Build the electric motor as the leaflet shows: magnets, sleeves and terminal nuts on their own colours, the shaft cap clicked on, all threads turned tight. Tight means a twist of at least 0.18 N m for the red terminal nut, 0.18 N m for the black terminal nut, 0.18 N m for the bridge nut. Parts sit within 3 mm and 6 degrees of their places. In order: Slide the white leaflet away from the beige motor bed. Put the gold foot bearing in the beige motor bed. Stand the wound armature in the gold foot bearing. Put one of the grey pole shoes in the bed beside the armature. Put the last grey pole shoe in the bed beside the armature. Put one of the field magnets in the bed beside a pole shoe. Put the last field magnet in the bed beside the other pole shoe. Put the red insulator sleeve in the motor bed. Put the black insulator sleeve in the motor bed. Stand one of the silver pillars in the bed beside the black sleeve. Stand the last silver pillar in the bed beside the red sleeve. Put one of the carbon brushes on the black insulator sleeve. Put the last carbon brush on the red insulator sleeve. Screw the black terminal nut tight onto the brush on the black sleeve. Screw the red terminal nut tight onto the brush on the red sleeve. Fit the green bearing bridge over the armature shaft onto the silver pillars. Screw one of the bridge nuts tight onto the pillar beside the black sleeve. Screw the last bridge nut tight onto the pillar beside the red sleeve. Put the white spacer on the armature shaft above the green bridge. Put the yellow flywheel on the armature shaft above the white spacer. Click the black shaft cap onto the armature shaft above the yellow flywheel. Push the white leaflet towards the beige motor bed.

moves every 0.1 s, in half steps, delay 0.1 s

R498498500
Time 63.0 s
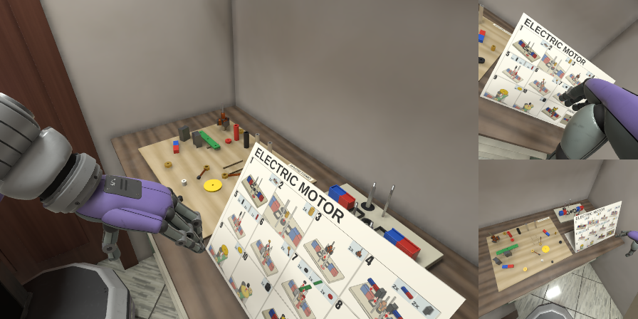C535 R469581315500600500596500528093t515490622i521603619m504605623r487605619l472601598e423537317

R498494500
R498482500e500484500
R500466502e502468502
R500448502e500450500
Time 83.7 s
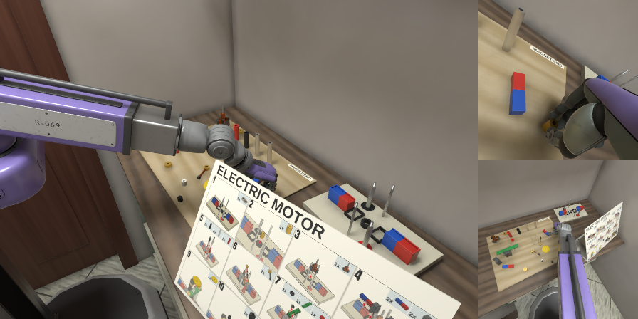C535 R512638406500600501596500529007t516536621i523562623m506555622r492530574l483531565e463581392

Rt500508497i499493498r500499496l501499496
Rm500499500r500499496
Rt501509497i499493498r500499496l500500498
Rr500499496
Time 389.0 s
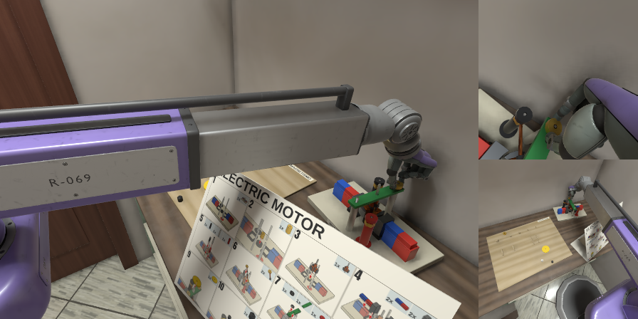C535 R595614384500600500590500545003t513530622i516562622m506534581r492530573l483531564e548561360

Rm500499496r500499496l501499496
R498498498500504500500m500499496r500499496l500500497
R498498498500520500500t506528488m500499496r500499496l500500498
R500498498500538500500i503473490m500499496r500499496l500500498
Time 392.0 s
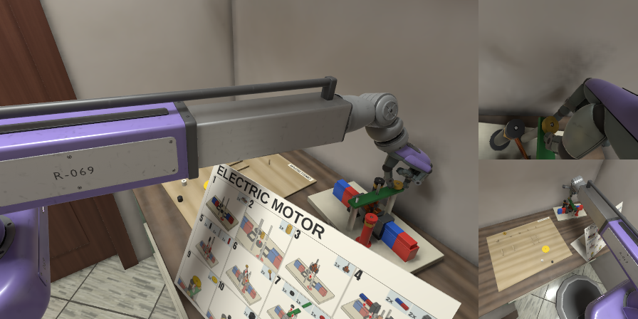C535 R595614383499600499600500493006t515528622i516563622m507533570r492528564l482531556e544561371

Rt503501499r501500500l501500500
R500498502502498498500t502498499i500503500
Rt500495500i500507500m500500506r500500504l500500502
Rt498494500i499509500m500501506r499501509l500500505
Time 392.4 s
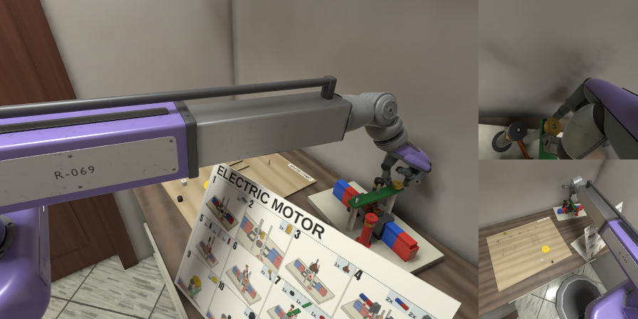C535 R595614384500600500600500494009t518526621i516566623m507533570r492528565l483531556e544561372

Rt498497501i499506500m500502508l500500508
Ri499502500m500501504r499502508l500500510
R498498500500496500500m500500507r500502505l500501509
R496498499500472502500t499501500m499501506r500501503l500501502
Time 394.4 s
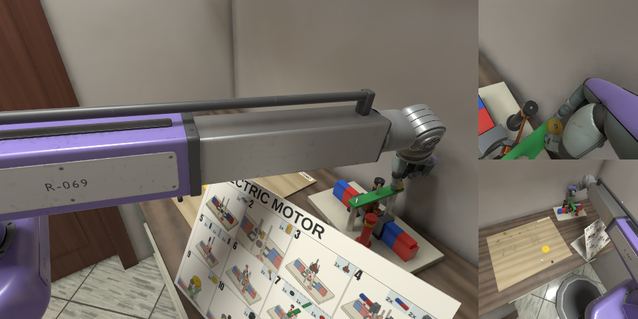C535 R594614384499600500569501572005t515529622i515564622m506534582r491530574l483531565e554561355

Ri502488497m500499496r500499496l501500496
Rm501499496r500499496l501500496
Rm501499496r500499496l501500496
Rm500499496r500499496l500500497
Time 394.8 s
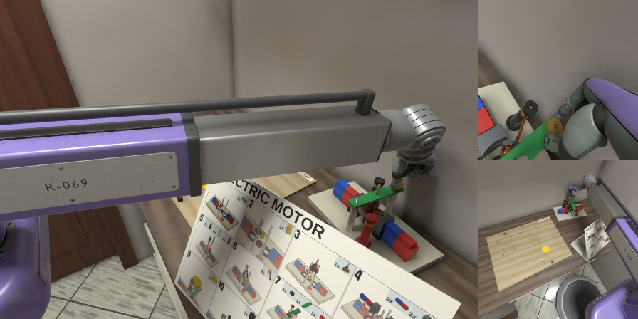C535 R595614384499600500569501572005t515529622i516564622m507532576r492529569l484531559e554561355

Rm500499496r500500496
hold
Rm500500497r500500497
R498496498500502500500
R500496498500518500500
R500496498500536500500m500501498r500500497
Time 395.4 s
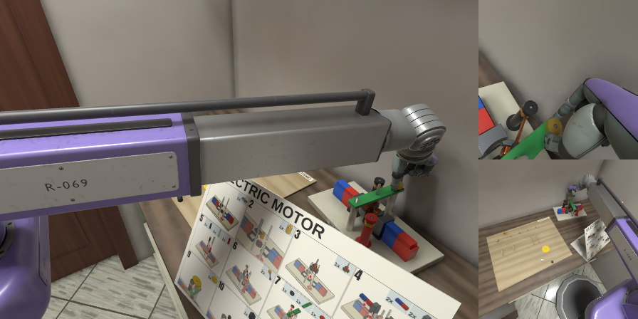C535 R595614384499600500570501571004t515529622i516564622m507532571r492528565l483531557e554561355

R498496498500548498500
R498496498500552498500
R498498498498552500500
R498498498498554500500t504517494i502484496
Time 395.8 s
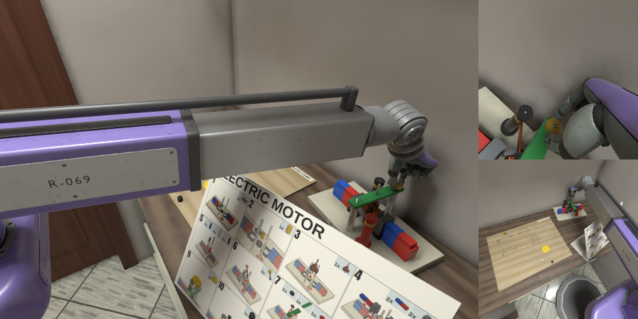C535 R595614384499600501588500547004t514529622i516564622m507533570r492528564l483531557e549561359

R498496500498552500500t505519493i503481495
R498496498500554498500t506522491i503478493
R498498500498554498500t507524490i503475491
R498498498498554500500t509527488i504473490
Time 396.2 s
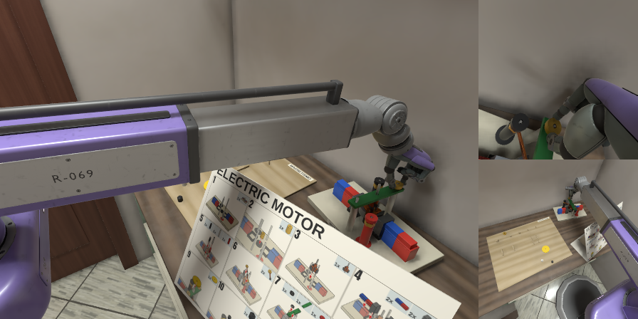C535 R595614384499600501599500514002t511530621i517563622m507533570r492528564l483531557e545561366

R498498500498552500500t510528488i501472489
R498498500500552500500t511527488i499472489
R496496497498554500500t514528488i502473490
R496496497498552500500t517528488
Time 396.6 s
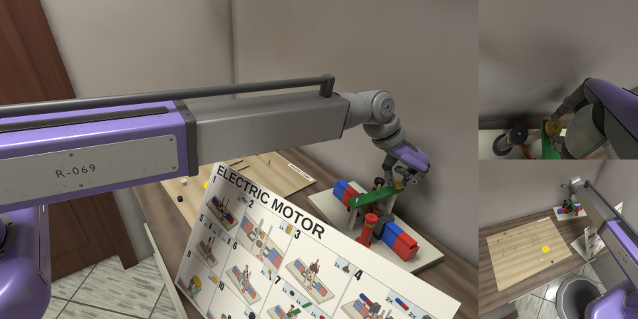C535 R595614384500600501598500480001t507531621i519562623m507533570r492528564l483531557e544561374

R498498498500486500500
hold
Rt516527487i504474490
hold
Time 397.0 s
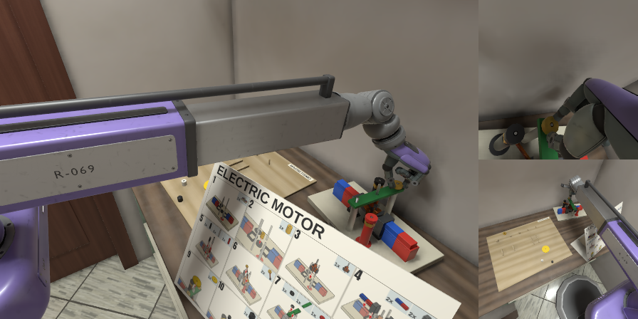C535 R595614382500600500598500481001t512531621i516561622m507533570r492528564l483531557e544561374

hold
R500498500500500500500i504475491
hold
hold
Ri502473489
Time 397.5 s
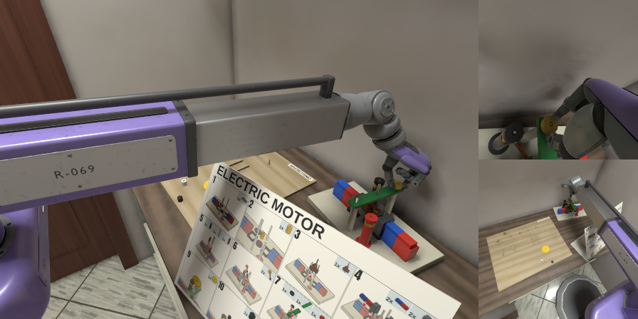C535 R595614382500600500598500481001t514531621i519561622m507533570r492528564l483531557e544561374

hold
Rt510522491i502477492
R500498510t504509497i502492498r500500499
R499498514502498500500t500501500i502501501r500500501l499500500
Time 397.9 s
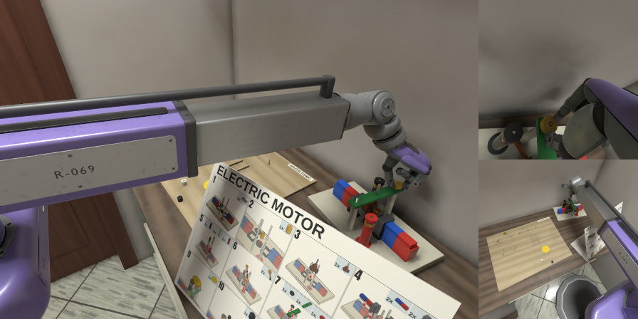C535 R595614382500600500598500481001t514531621i516561622m507533570r492528564l483531557e544561374

R499498514t501500500i502501501r499500500l500500499
Rt502500500i502501500r500500499l501500500
Rt503500499r500500499l501500500
Rt502500499i501501500
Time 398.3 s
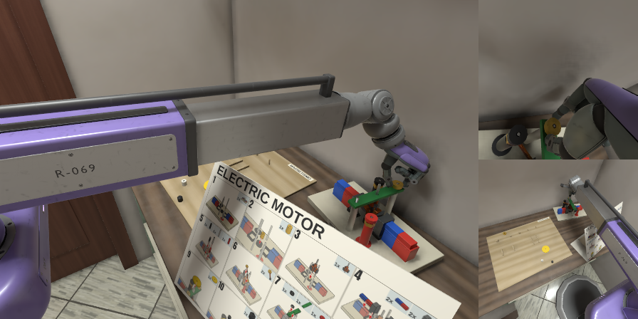C535 R595614384500600500598500481007t513527622i518565623m507533570r492528564l483531556e544561375

Rt502497499i501505500m500500504r500500503l500499503
Rt502493500i499509500m500502509r500501506l500500505
Rt501495501i498507500l500501510
Rt500498501i497503500m499503509r499502509l500501506
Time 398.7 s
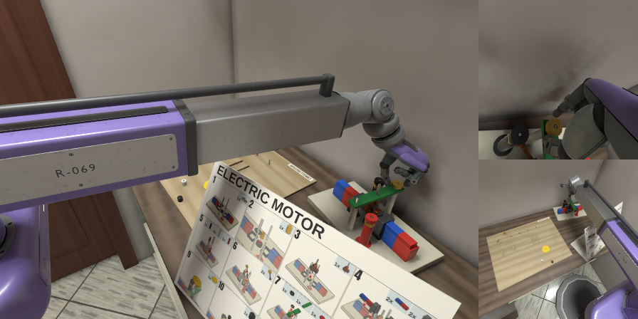C535 R595614384500600500598500481015t516523621i518571623m507534576r492529569l483531560e544561375

Rm499502507l500501508
Rm499501506r499502504
Rm500501504r500501502
R499498496i499500500r500501501l500501502
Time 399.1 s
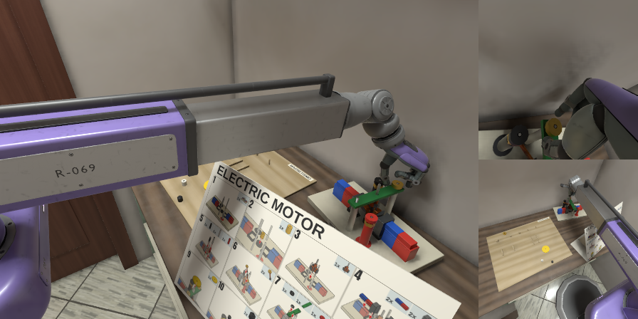C535 R595614384500600501598500482017t515522622i516573623m506536585r491531577l482532568e544561375

Rm500500502l500501502
Rm500500501
R498496498
hold
Rl500500501
R498498500500482498500
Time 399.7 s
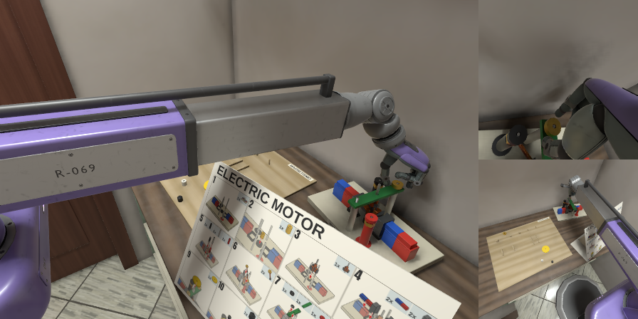C535 R595614384500600501598500482017t515522622i515573623m506536587r491532578l482532570e544561375

R498498500500448500500
R498498500500418500500
R498498498500404500500
R500498498500398498500t500504500i501492500
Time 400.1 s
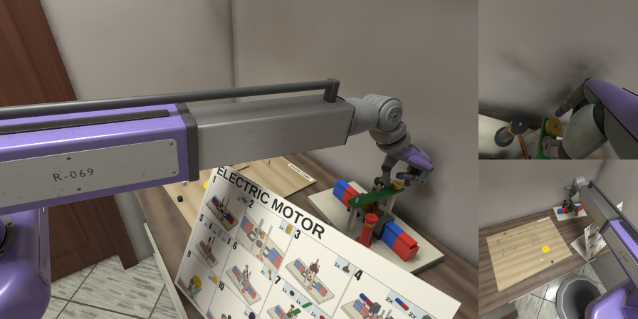C535 R595614384499600500599501517017t515522622i515573623m506536587r491532578l482532570e544561368

R500496498502398500500t500505500i501490499
R500496498502414500500t500505500
R498496500502450500500t499505500
R498496498t500503499i500499500
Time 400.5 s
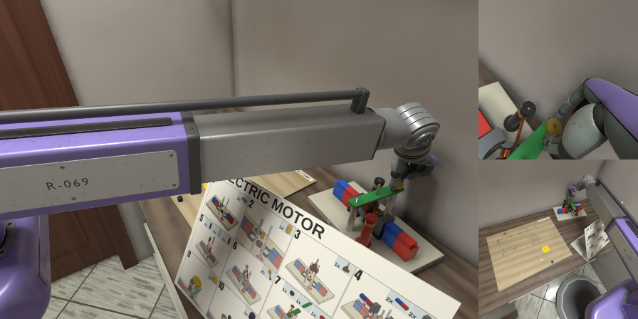C535 R595614384500600499572501570009t516526622i516565623m506536587r491532578l482532570e553561356

R498496500502496500500t501514495i502487497m500499497r500499497l501500498
Rt503524490i504476492m500498496r500499496l501499496
Rt503528488i505471490m500498496r500499496l502499496
Ri504473490m500498496r500499496l502499496
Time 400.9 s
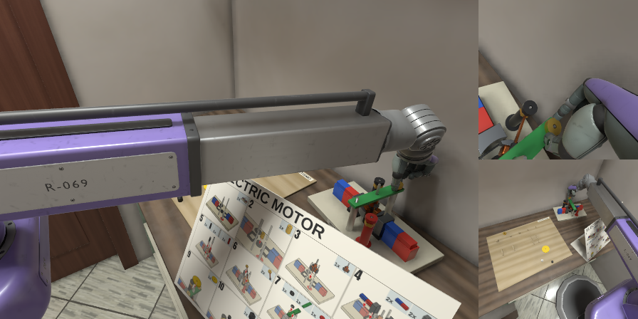C535 R595614384500600500569500573006t515528622i516563622m506535584r491531576l482532567e554561355

Rt503526490i504476492m500498496r500499496l501500496
Rt503524490i503477492m500499496r500499496l501499496
Rt504525490i500477492m501499496r500499496l501499496
Rt505528487i500475490m501499496r500499496l501500496
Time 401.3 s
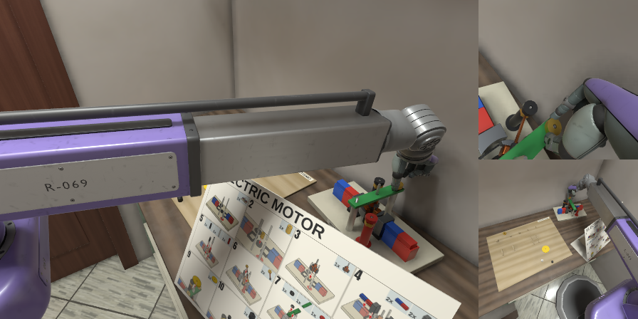C535 R595614384500600500569500573004t514528622i519561622m506533579r492530572l484530562e554561355

R501498496500502500500i500475490m500499496r500499496
R500498498500518500500m500499496r500499496
R503496493500536498500t502526489i503477491m500500496r500500496l500500498
R504496491500550498500
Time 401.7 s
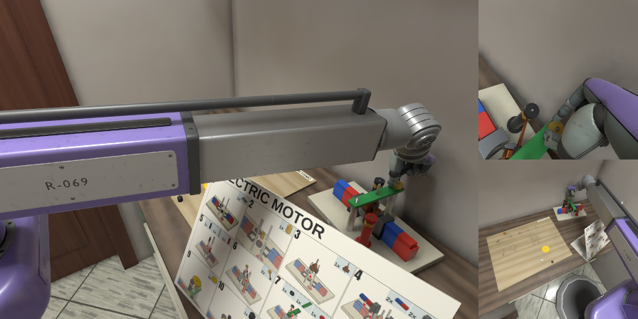C535 R594614385499600500573500568000t519531621i516560622m507532574r492529568l484531558e553562356

R504496491500552498500m500500497r500500496
R503496493500542500500i499477490m500501498
R503496494498530500500
R503496493498522498500
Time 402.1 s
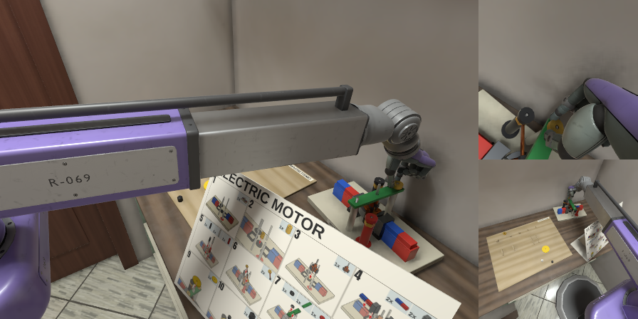C535 R594614385499600501590500544000t516531621i519560622m507532570r492529565l483531556e548562360

R507496487498520498500t506526488i502477491
R503496482500520498500t498519491
R503496482498520500500
R499496484498530500500t494512496i502476488
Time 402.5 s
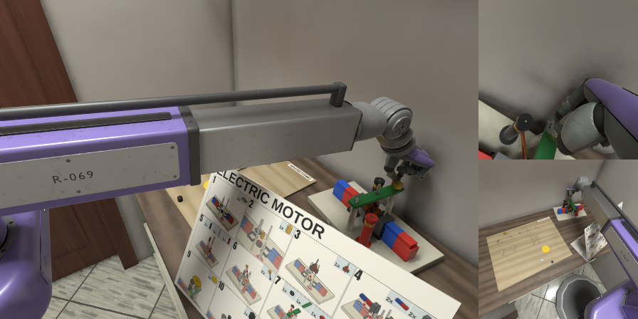C535 R595614386500600501595499532000t525549614i520555621m507533570r492528565l483531556e546562363

R501496484498542500500i502475488
R499498484498552500500
R499498482498554500500
R498498479498554500500t496513494i504474488
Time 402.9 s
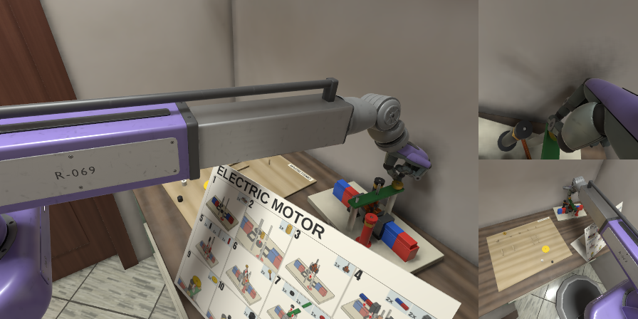C535 R595614386500600501600499506000t523550616i518555621m507533570r492528565l483531556e544561369

R498498479498554500500i504473487
R498498479498556502500t496514493
R498498481498554502500t496515492i505472486
R496498481498542500500
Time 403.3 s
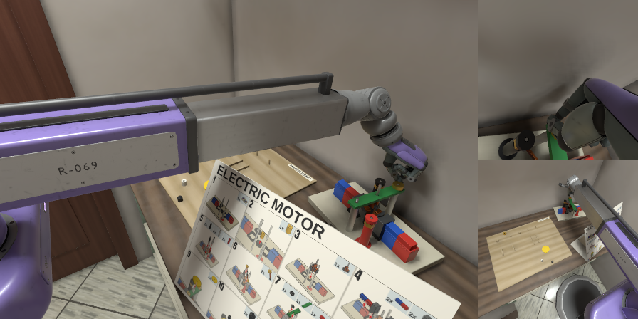C535 R595614386500600501596500472000t524549616i518555621m507533570r492528565l483531556e544561377

R496498481t495516492
hold
hold
R498498498500500500500t494512494i504478490m500499498r500500497l500501499
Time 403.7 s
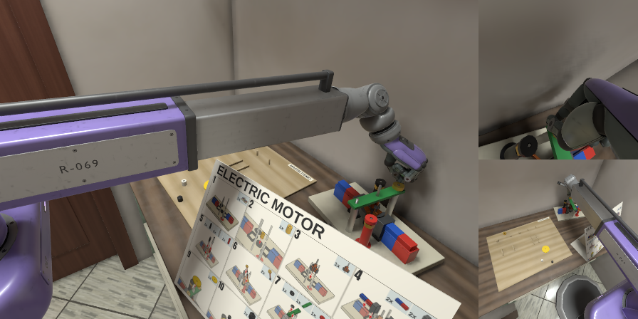C535 R596614386501600501592499460000t525550617i517554620m507533570r492528565l483531556e545561381

Rt493503498i502486494r500500496l500500498
Rt492495502i500496499m500499498l500500498
Rt492492503i500499500m500500501r500500499l500500502
Rm500501504r500501502l501500505
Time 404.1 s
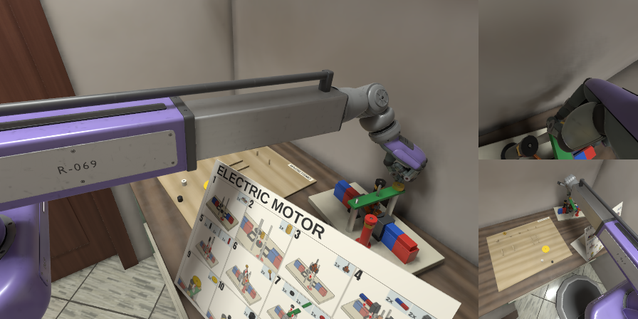C535 R595614386501600501592499460000t523547618i517555621m507532568r492528562l483531554e545562382

R500498498500500500500t495494502m500501506r500501504l501500507
Rt497498500m500501506r500501504l500500507
R498498498m500501505r499501503
Rl500500504
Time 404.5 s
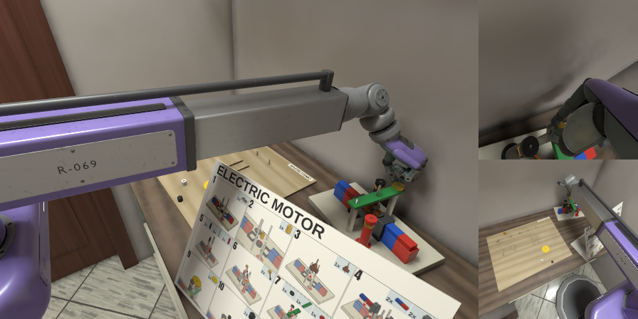C535 R596614386501600501592499460000t517540620i517554621m507533575r492529568l483531560e545562382

Rt499501500m500500502r500500501
Rt499500500i499500500m500500502
Rt499492501i498508502m500501505r500500503l500501502
Rt499483501i497518502m499502508r500500505l500500502
Rt499481501i497520502m499503508r499500505l500502508
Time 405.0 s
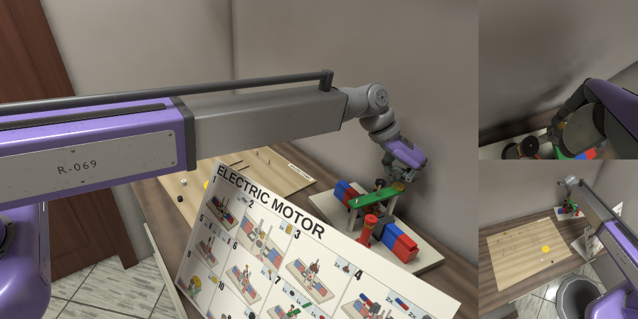C535 R596614386501600501592499460000t516536620i516558621m507534580r492530572l482531563e545562382

Ri499514501r499502505
Ri500506500r500501502
Rr500501501
Rl500500501
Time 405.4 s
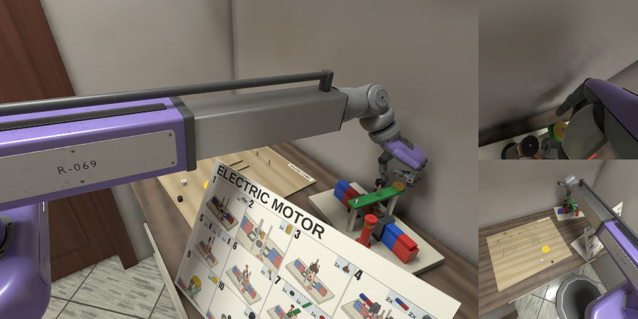C535 R596614386501600501592499460021t516520621i515575623m506537587r491531578l482532570e545562382

Rt500500501
hold
R498494498
R499486496
R499478496
R499474496
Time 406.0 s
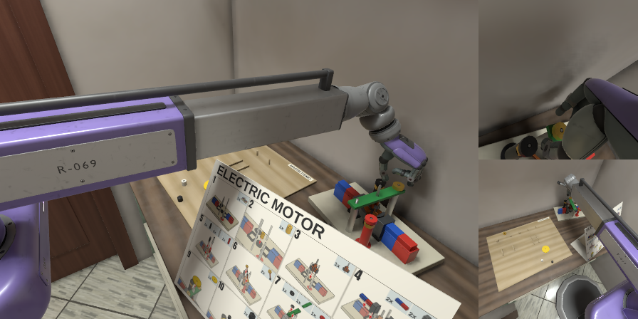C535 R596612386501600501592499460021t515520622i515575623m506537587r491531578l482532570e545561382

R497478493
R495486485500500502500
R495494483497500504500
R496498487
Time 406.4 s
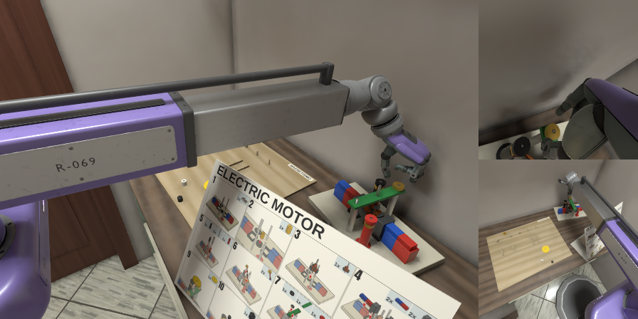C535 R595609384501600500592500460021t515520622i515575623m506537587r491531578l482532570e545558381

hold
hold
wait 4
R499508496
R499516494
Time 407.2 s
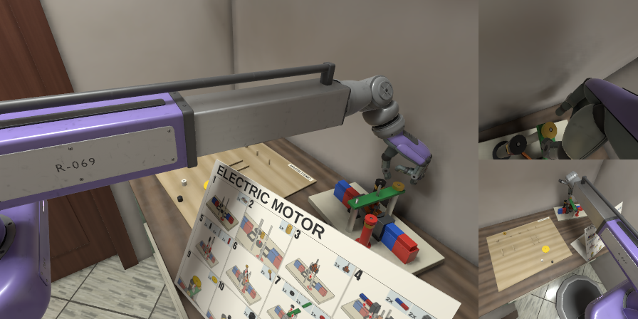C535 R595609383500600499592500460021t515520622i515575623m506537587r491531578l482532570e545558380

R497522493
R497520493502500498500
R497512495
R499504496
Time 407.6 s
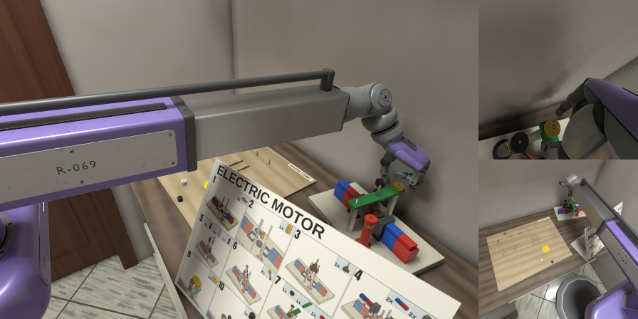C535 R595613383500600500592500460021t515520622i515575623m506537587r491531578l482532570e545561380

hold
hold
R500498500491500504500
R500498502482496507500
R501498506476466508500
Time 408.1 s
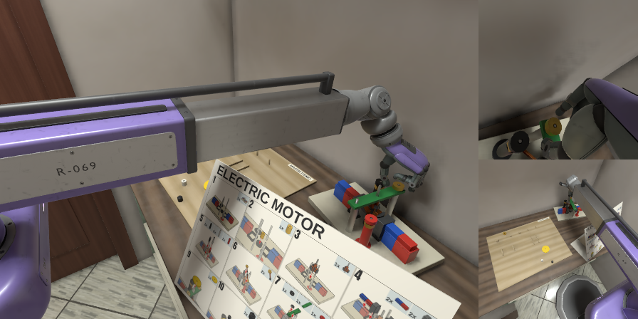C535 R595614382500600499592500460021t515520622i515575623m506537587r491531578l482532570e545562380

R499496504475432505500
R496496501483410503500
R494498499492404500500
R494498497500402500500
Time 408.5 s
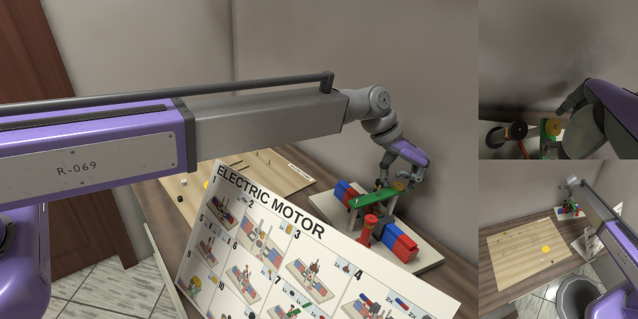C535 R595614383499599483600500495021t515520622i515575623m506537587r491531578l482532570e544562378

R497498495502402498500
R497496495502402498500
R497498495502402498500t499501500
R497498495502404500500
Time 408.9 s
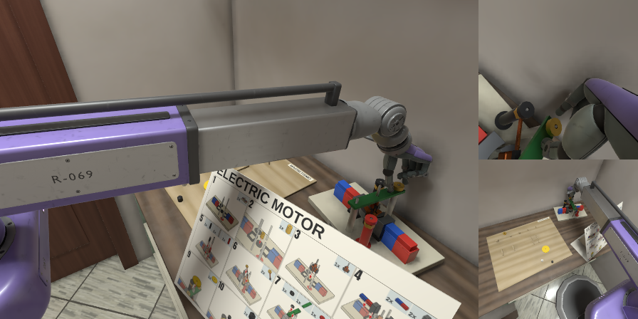C535 R594614383510598485583501556021t516520622i515575623m506537587r491531578l482532570e545562364

R499498496504404501500
R499498496504402501500
R499496496504408501500
R499496496502438500500
